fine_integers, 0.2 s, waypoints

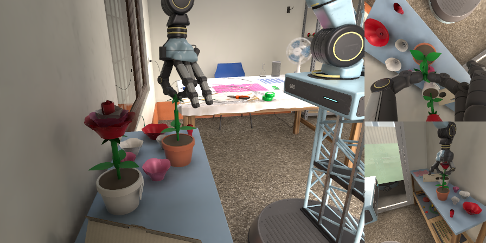R 634 49 1025, 6 7 -100, -60 80 2, 9, tips 0 -18 158, 30 105 171, 0 15 160, -30 105 171. Camera 721 787 1213, -13 -93 -34, -99 15 -4
63422,4914,102537,-9579,29071,752,924,0,-1758,15755,3034,10500,17109,0,1496,15970,-3034,10538,17099

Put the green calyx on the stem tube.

63432,4923,100723,-9576,29057,739,652,0,-1580,15678,3034,10481,17124,0,1396,15970,-3034,10530,17106
